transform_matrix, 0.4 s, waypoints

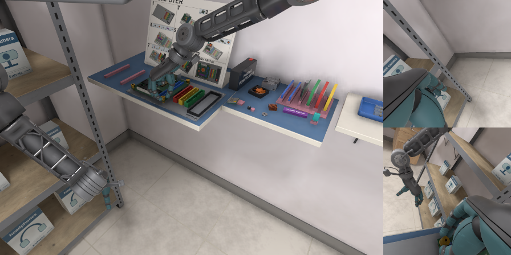R 323 -58 912, 0 0 -100, -36 93 0, 15, tips 12 32 123, 23 58 124, 12 65 125, -10 41 58. L 75 112 632, -1 0 -100, -88 -48 1, 96, tips 15 12 123, 21 -106 124, 4 -106 125, -13 -107 122. Camera -371 -267 1364, 76 11 -64, 15 -99 0
right matrix: -0.933 -0.361 -0.001 0.323 -0.361 0.933 -0.001 -0.058 0.001 -0.001 -1.000 0.912; gripper: 0.015; thumb: 0.012 0.032 0.123; index: 0.023 0.058 0.124; middle: 0.012 0.065 0.125; ring: -0.010 0.041 0.058
left matrix: 0.479 -0.878 -0.009 0.075 -0.878 -0.479 0.002 0.112 -0.006 0.007 -1.000 0.632; gripper: 0.096; thumb: 0.015 0.012 0.123; index: 0.021 -0.106 0.124; middle: 0.004 -0.106 0.125; ring: -0.013 -0.107 0.122

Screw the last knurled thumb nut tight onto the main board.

right matrix: -0.933 -0.361 -0.001 0.323 -0.361 0.933 -0.001 -0.059 0.002 -0.001 -1.000 0.935; thumb: 0.013 0.031 0.124; index: 0.023 0.059 0.125; middle: 0.010 0.063 0.125; ring: -0.010 0.040 0.061
left matrix: 0.479 -0.878 -0.008 0.075 -0.878 -0.479 0.002 0.111 -0.005 0.007 -1.000 0.632
